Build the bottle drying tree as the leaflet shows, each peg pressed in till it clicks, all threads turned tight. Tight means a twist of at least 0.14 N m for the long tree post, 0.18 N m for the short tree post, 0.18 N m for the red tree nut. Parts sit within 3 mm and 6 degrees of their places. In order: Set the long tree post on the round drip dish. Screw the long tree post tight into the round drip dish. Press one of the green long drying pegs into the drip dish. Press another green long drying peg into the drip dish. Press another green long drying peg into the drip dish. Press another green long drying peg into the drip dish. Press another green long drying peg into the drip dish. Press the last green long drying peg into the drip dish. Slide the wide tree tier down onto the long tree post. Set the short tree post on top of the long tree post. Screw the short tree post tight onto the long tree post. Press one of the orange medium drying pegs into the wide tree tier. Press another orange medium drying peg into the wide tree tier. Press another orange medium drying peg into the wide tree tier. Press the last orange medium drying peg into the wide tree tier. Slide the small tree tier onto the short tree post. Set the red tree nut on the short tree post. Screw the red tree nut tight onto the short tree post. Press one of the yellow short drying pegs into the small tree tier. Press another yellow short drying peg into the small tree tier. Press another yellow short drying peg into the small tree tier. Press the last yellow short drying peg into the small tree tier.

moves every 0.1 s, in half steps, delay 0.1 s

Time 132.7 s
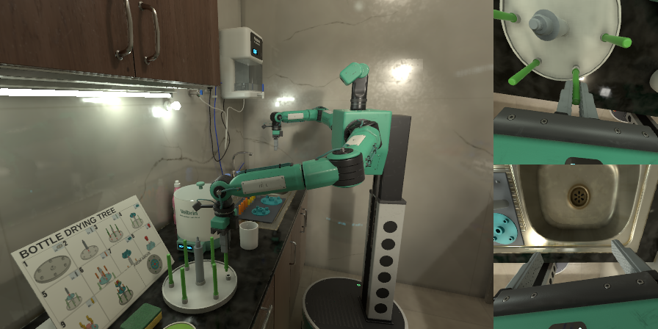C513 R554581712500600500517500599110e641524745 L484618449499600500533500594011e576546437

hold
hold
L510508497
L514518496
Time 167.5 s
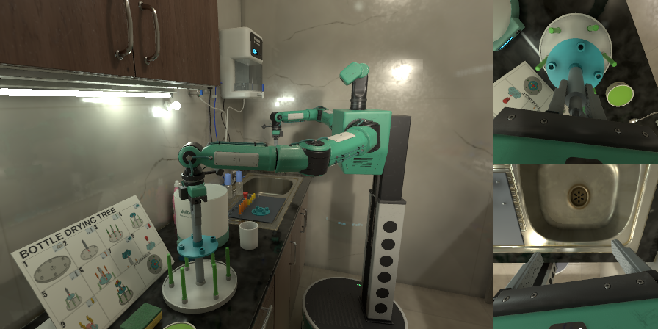C513 R554581712500600500517500599110e642524745 L462591445500600500544500410036e556541452

hold
L504498500500496500500
L504500500500466500500
L503500501500424500500
L501500502500402500500
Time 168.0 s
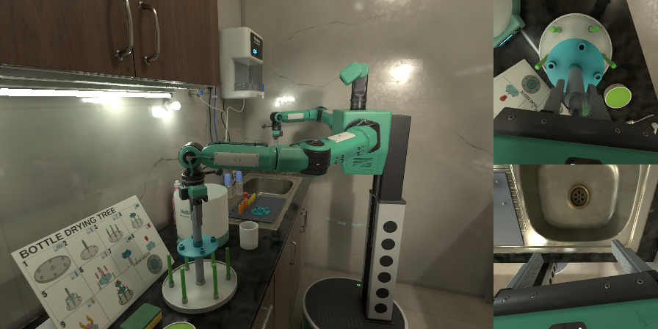C513 R554581712500600500517500599110e642524745 L462591444500600500560500420036e556542452

L503498501500396500500
L504498502500396500500e498496504
L504498502500396500500
L503496501500394500500
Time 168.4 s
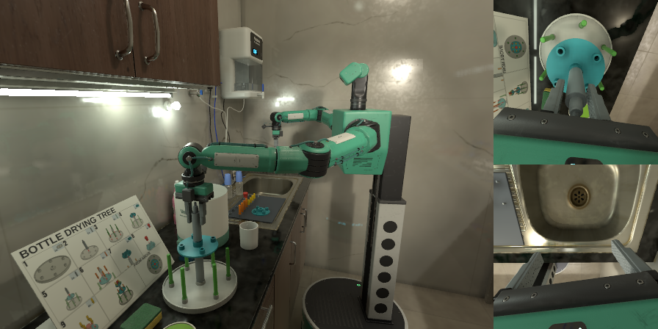C513 R554581712500600500517500599110e642524745 L462591445500600500599500484036e556542452

L503498501500394500500
L503498501500396500500
L503500501500396500500
L503498501500396500500
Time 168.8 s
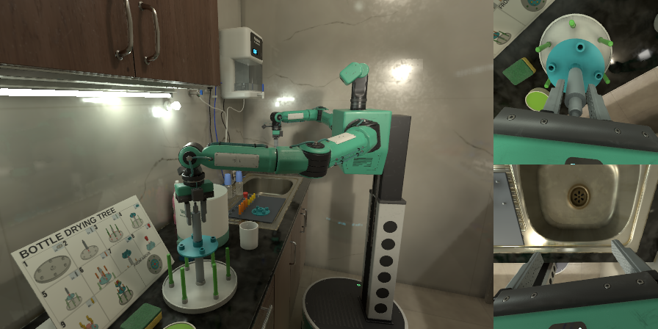C513 R554581712500600500517500599110e642524745 L462591445499600500581500559036e556543452

L503498501500396500500e494500506
L502498499500396500500
L502496499500396500500
L503498501502396499500
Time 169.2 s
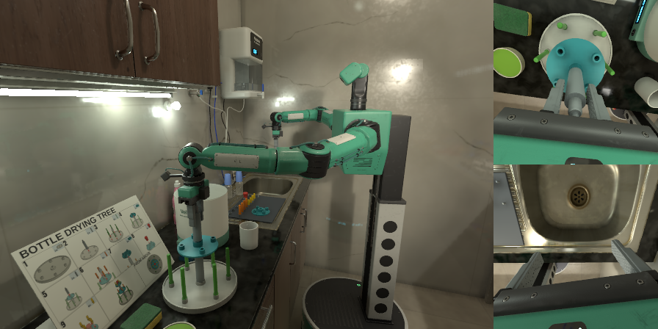C513 R554581712500600500517500599110e642525745 L462591445499600500516500599036e556544452

L503498501500396500500e494498506
L504498500500396500500
L504496500500394500500
L503498501500394500500
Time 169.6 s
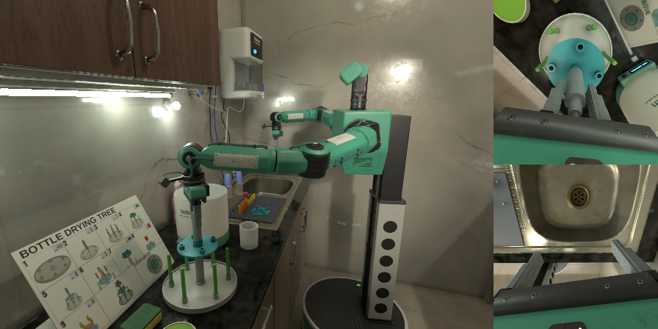C513 R554581712500600500517500599110e642524745 L462591445500600500442499581036e556544452

L503498501500396500500
L503498501500396500500e496498505
L503498501500396500500
L503498501500396500500
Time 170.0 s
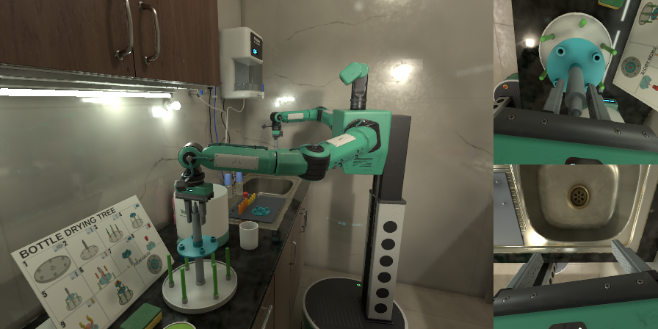C513 R554581712500600500517500599110e642524745 L462591445500600500401500516036e556544453

L504500500500396500500
L502498499500394500500
L502496499500398500500
L503498501500430500500e496498505
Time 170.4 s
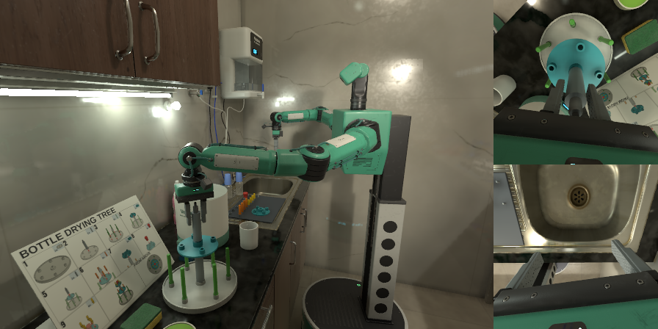C513 R554581712500600500517500599110e642524745 L462591445500600501419500441036e555546453

hold
hold
L503496501500500500464
hold
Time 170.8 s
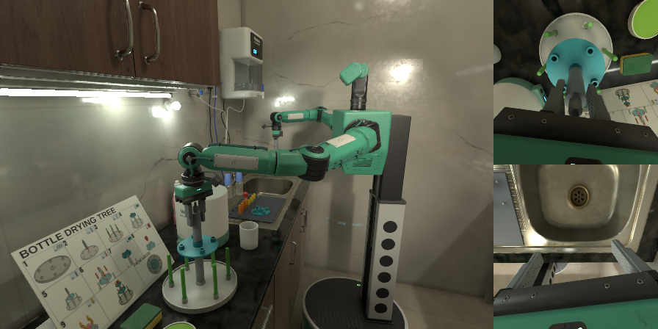C513 R554581712500600500517500599110e642525745 L462591445500600500433500426036e555545453

hold
hold
L503498501500504500500
L503498501500536500500
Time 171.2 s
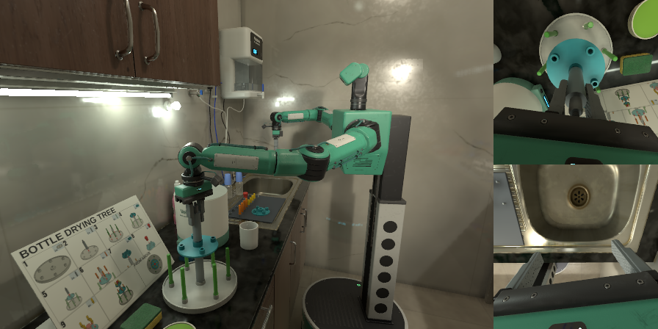C513 R554581712500600500517500599110e642525745 L462591445500600500432500426027e555545453

L503500501500576500500
L503500501500598500500
L503500501500604500500
L503500501501604502500e498494501
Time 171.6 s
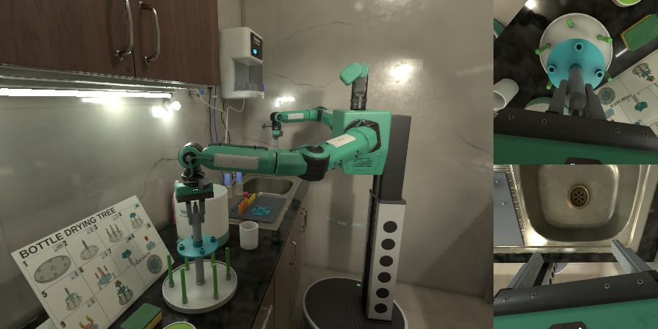C513 R554581712500600500517500599110e642525745 L462591445500600500401500483027e555545453

L503500501501604502500
L503500501500606500500
L503500501500606500500
L503500501500604500500
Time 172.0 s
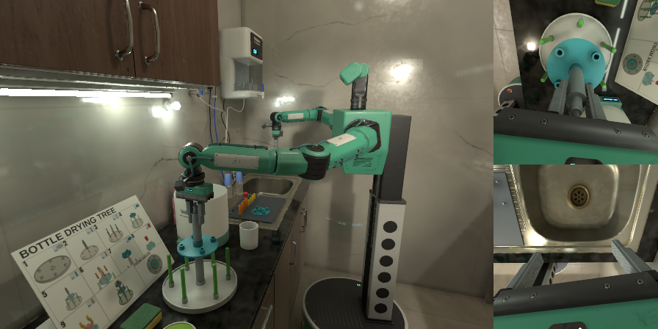C513 R554581712500600500517500599110e642524745 L462591445500600500418500558027e556545453

L503500501501604502500e497494502
L503500501503604501500
L503500501502604499500
L501500502500606500500
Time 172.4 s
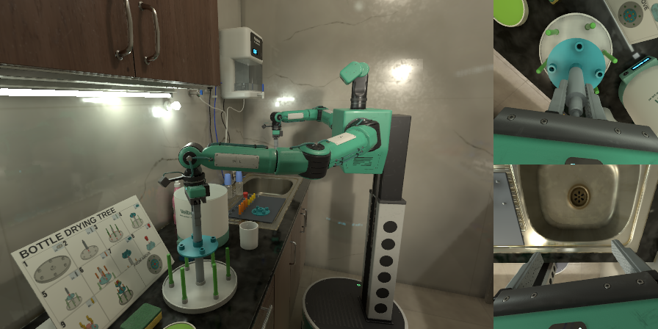C513 R554581712500600500517500599110e641524745 L462591445500600500482500598027e556544453

L503500501501606502500
L503500501503604501500
L503500501502604499500e492496507
L501500502500604500500
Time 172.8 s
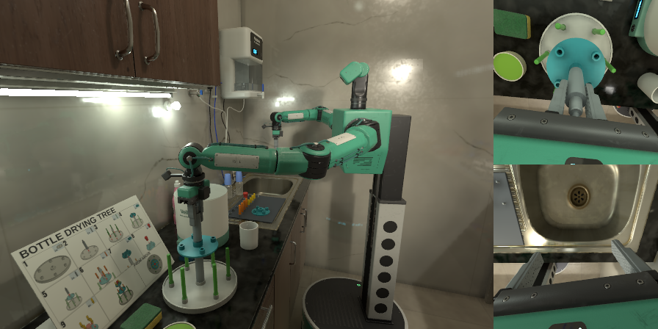C513 R554581712500600500517500599110e642524745 L462591445500600500557500582027e556543452

L503500501502604499500
L503500501502604499500e499494505
L503500501500606500500
L503500501502606499500
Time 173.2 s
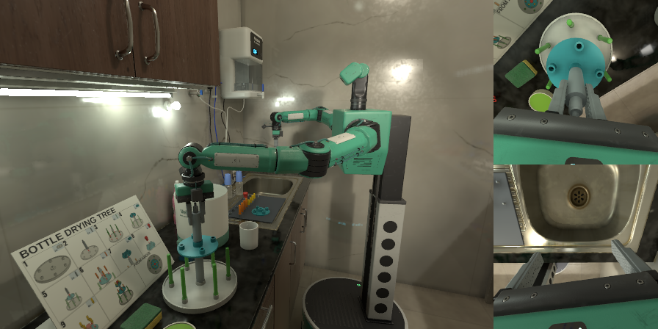C513 R554581712500600500517500599110e641525745 L462591445499600500598501518027e556542452

L503500501502604499500
L504500502500604500500
L504500502500604500500e495492503
L503500501502606499500
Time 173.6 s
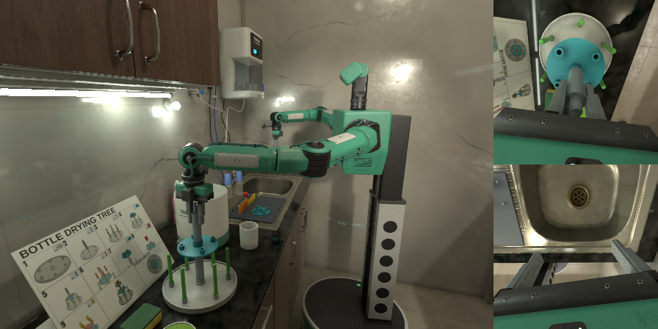C513 R554580712500600500517500599110e641524745 L462591445499600500582501443027e556542452

L503500501502602499500
L503500501500570500500
L503500501500528500500
hold
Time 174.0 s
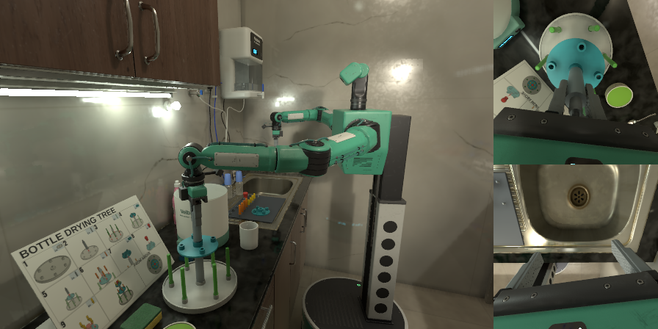C513 R554581712500600500517500599110e642524745 L462591445499600500544500410027e556542452

hold
L503500501500500500510
L503500501500500500509
hold
hold
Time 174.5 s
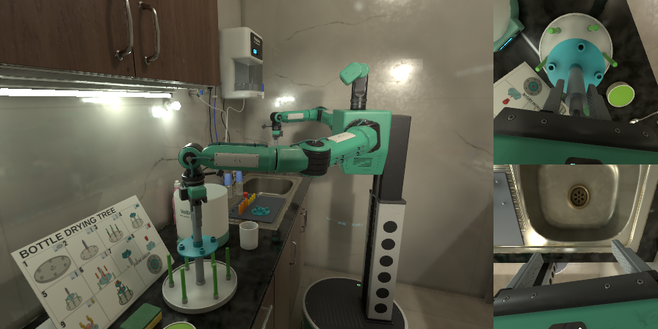C513 R554581712500600500517500599110e642524745 L462592445499600500544500410036e556542452

L503496501500482500500
L503496501500442500500
L503496501500410500500
L504498500500398500500
